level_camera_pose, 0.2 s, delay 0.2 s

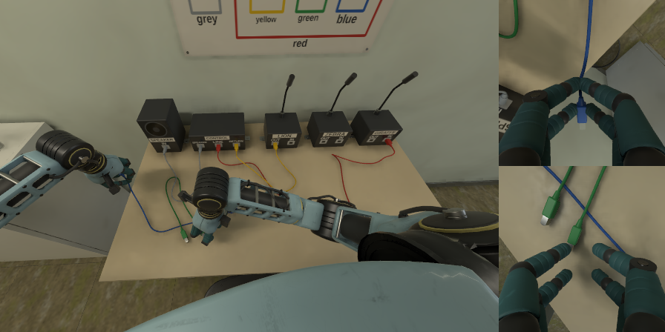R -114 538 156, -18 98 -6, 44 13 89, 24, tips 19 -20 131, 19 20 131, -19 20 131, -19 -20 131. L -409 508 309, -12 95 28, -78 8 -62, 0, tips 18 3 130, 19 -7 131, -19 -11 130, -19 11 131. Base. Head -17 55. Camera 580, 0 82 57, 100 0 0
R471635289482598494544513589024t500500500i500500500m500500500r500500500 L398627327488595528422508438000t500500500i500500500m500500500r500500500 B500500500 E500500

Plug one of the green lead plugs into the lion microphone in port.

R472633291485595473543531585024t500499500 Lt500472479i500541464m500540469r500459468
